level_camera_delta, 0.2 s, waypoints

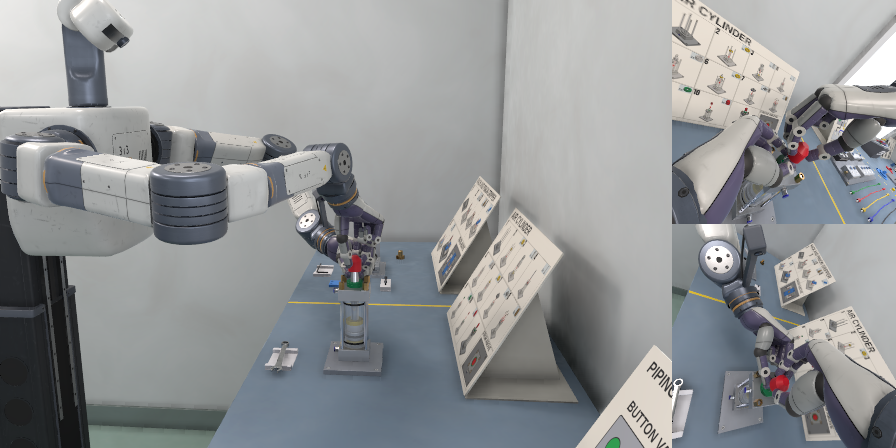R 31 307 1145, -1 100 -1, 60 1 80, 17, tips 14 31 124, 23 62 125, 7 64 125, -10 41 58, -21 40 52. L 34 338 1155, -10 30 -95, -99 0 10, 1, tips 17 -35 124, 17 -59 125, 7 -45 62, -10 -43 56, -22 -42 51. Base. Camera 517, 0 20 98, 100 1 0

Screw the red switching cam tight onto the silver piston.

R500499499501522499485t505531487i498485495m499484493r500500499l500501499 L500500498500500500499t504474489i505527487m500500500r500500500l500500500 B500500500
